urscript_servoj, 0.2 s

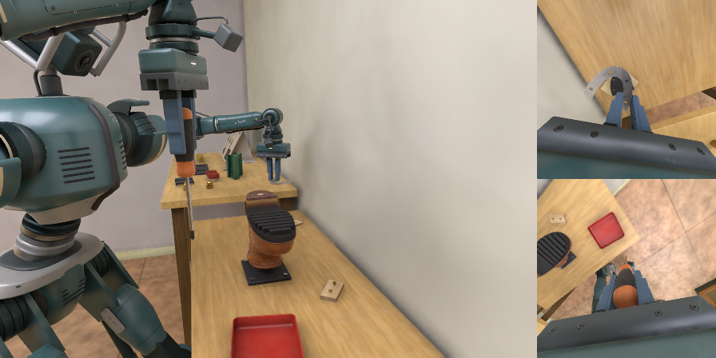R joints 123 36 -91 94 -61 105 -124, 421 -151 408, 0 1 -100, 10 -99 -1, 27. L joints 123 97 -117 96 -93 97 83, 336 561 191, -1 0 -100, -99 11 1, 14. Torso joints 330. Base. Camera 685 -585 469, -30 93 -23, 95 30 -3
servoj([2.1432, 0.6331, -1.5914, 1.6458, -1.0707, 1.8399, -2.1677]) # right
rq_move(192) # right
servoj([2.1515, 1.6874, -2.0427, 1.6693, -1.6251, 1.6888, 1.4533]) # left
rq_move(222) # left
set_torso([0.330])
set_base([0.000, 0.000, 0.0000])

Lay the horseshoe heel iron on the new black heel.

rq_move(255) # right
servoj([2.0674, 1.6931, -2.1026, 1.6322, -1.6384, 1.5450, 1.7203]) # left
rq_move(255) # left
set_base([0.000, 0.000, 0.0002])
